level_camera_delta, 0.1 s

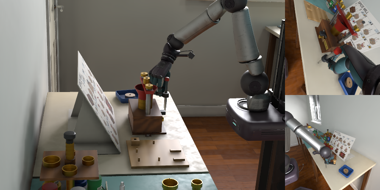R 108 720 1945, -2 100 -3, -59 -3 -81, 13, tips 16 34 123, 24 62 125, 7 62 124, -10 43 56, -22 42 51. Base. Camera 801, 1 35 94, 100 -4 0

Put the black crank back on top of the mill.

R500461500500500500487t502517493i498491497m499493497r500500500l500500500 B500500500
